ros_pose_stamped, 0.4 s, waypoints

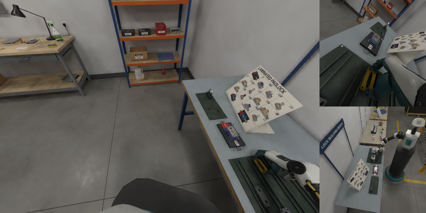R 415 -453 18, 0 0 -100, 92 40 0, 57, tips 15 12 124, 24 83 126, 7 86 126, -10 43 56, -22 42 51. Base. Camera 68 15 691, 66 19 -73, 26 -96 0
pose: {position: {x: 0.4146, y: -0.4528, z: 0.0179}, orientation: {x: 0.547, y: 0.837, z: -0.002, w: 0.001}}
gripper: {position: 0.0574}
thumb: {thumb_x: 0.0146, thumb_y: 0.0117, thumb_z: 0.1245}
index: {index_x: 0.0240, index_y: 0.0828, index_z: 0.1257}
middle: {middle_x: 0.0065, middle_y: 0.0855, middle_z: 0.1257}
ring: {ring_x: -0.0100, ring_y: 0.0428, ring_z: 0.0558}
little: {little_x: -0.0220, little_y: 0.0420, little_z: 0.0512}
base: {forward: 0.0000, left: 0.0000, turn_left: 0.000}

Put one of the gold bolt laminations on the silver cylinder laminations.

pose: {position: {x: 0.4139, y: -0.4522, z: 0.0278}, orientation: {x: 0.546, y: 0.838, z: -0.002, w: 0.001}}
gripper: {position: 0.0425}
thumb: {thumb_x: 0.0160, thumb_y: 0.0267, thumb_z: 0.1230}
index: {index_x: 0.0236, index_y: 0.0767, index_z: 0.1255}
middle: {middle_x: 0.0062, middle_y: 0.0762, middle_z: 0.1244}
ring: {ring_x: -0.0102, ring_y: 0.0426, ring_z: 0.0562}
little: {little_x: -0.0216, little_y: 0.0421, little_z: 0.0512}
base: {forward: 0.0001, left: 0.0000, turn_left: -0.001}
